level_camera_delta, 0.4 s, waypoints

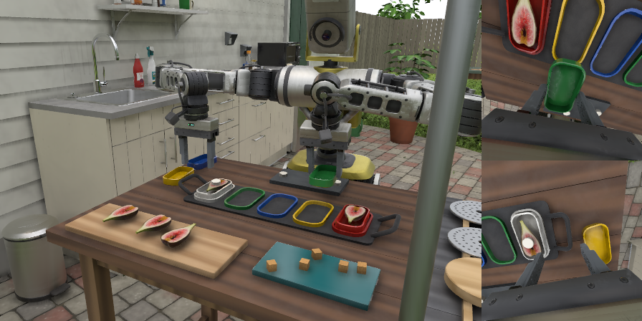R -117 331 1002, 0 100 0, -91 0 42, 70. L 208 320 899, 10 98 19, -91 1 42, 57. Base. Camera 407, 0 31 95, 100 0 0

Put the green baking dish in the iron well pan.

R449507550500493501500 L342511504500506501496
